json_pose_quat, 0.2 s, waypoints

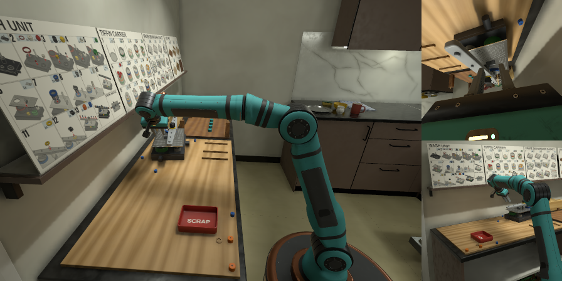R 834 -304 183, 2 -64 -77, 100 4 0, 31. Camera 574 647 579, 1 -91 -42, -100 -2 2
{"arm": {"position": [0.834, -0.304, 0.183], "rotation": [0.243, 0.652, 0.677, -0.238], "gripper": 0.031}}

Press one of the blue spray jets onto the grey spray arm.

{"arm": {"position": [0.861, -0.273, 0.148], "rotation": [0.315, 0.595, 0.686, -0.276]}}
